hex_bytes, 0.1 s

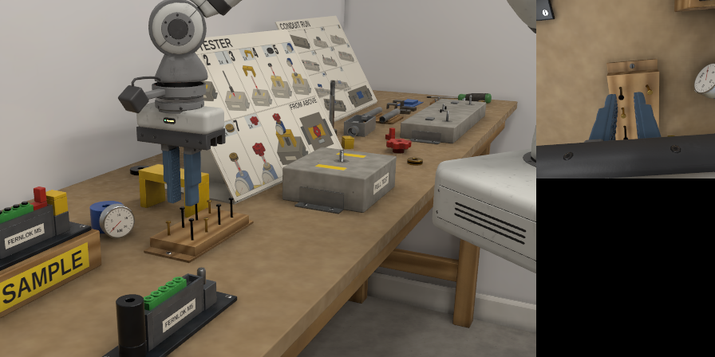R -114 277 874, 0 100 1, -89 0 46, 18. Camera 362, 0 28 96, 100 0 0

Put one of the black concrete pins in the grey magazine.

7DB7EF851800800800D55
